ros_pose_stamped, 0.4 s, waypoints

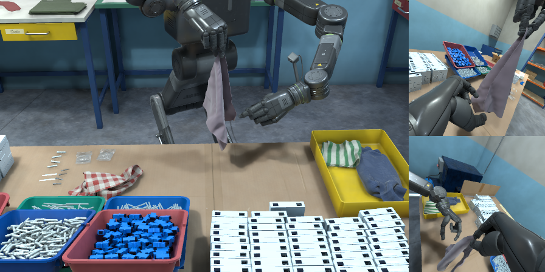R 438 -184 371, 1 19 -98, 95 31 6, 0, tips 16 40 125, 19 53 126, 7 45 63, -10 43 56, -22 41 51. L 470 -107 181, -63 -58 -53, -60 78 -14, 23, tips 15 -20 124, 15 -73 125, 6 -43 75, -9 -40 66, -21 -39 59. Base. Camera 1429 -704 808, -76 36 -53, 44 90 -1
right_pose: {position: {x: 0.4377, y: -0.1840, z: 0.3705}, orientation: {x: -0.584, y: -0.806, z: -0.078, w: 0.053}}
right_gripper: {position: 0.0000}
right_thumb: {thumb_x: 0.0160, thumb_y: 0.0396, thumb_z: 0.1251}
right_index: {index_x: 0.0185, index_y: 0.0531, index_z: 0.1263}
right_middle: {middle_x: 0.0066, middle_y: 0.0450, middle_z: 0.0629}
right_ring: {ring_x: -0.0101, ring_y: 0.0432, ring_z: 0.0558}
right_little: {little_x: -0.0217, little_y: 0.0414, little_z: 0.0509}
left_pose: {position: {x: 0.4699, y: -0.1068, z: 0.1810}, orientation: {x: 0.249, y: -0.838, z: 0.214, w: 0.437}}
left_gripper: {position: 0.0232}
left_thumb: {thumb_x: 0.0145, thumb_y: -0.0201, thumb_z: 0.1244}
left_index: {index_x: 0.0148, index_y: -0.0732, index_z: 0.1250}
left_middle: {middle_x: 0.0064, middle_y: -0.0434, middle_z: 0.0745}
left_ring: {ring_x: -0.0095, ring_y: -0.0402, ring_z: 0.0657}
left_little: {little_x: -0.0214, little_y: -0.0385, little_z: 0.0592}
base: {forward: 0.0000, left: 0.0000, turn_left: 0.000}

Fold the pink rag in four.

right_pose: {position: {x: 0.4376, y: -0.1839, z: 0.3706}, orientation: {x: -0.584, y: -0.806, z: -0.078, w: 0.053}}
right_thumb: {thumb_x: 0.0167, thumb_y: 0.0563, thumb_z: 0.1193}
right_index: {index_x: 0.0194, index_y: 0.0377, index_z: 0.1200}
right_middle: {middle_x: 0.0066, middle_y: 0.0451, middle_z: 0.0629}
right_ring: {ring_x: -0.0102, ring_y: 0.0435, ring_z: 0.0556}
right_little: {little_x: -0.0213, little_y: 0.0414, little_z: 0.0509}
left_pose: {position: {x: 0.4652, y: -0.1124, z: 0.1769}, orientation: {x: 0.249, y: -0.838, z: 0.214, w: 0.437}}
left_gripper: {position: 0.0220}
left_thumb: {thumb_x: 0.0145, thumb_y: -0.0221, thumb_z: 0.1244}
left_index: {index_x: 0.0153, index_y: -0.0739, index_z: 0.1254}
left_middle: {middle_x: 0.0066, middle_y: -0.0433, middle_z: 0.0748}
left_ring: {ring_x: -0.0095, ring_y: -0.0403, ring_z: 0.0658}
left_little: {little_x: -0.0213, little_y: -0.0385, little_z: 0.0593}
base: {forward: -0.0001, left: 0.0001, turn_left: 0.000}
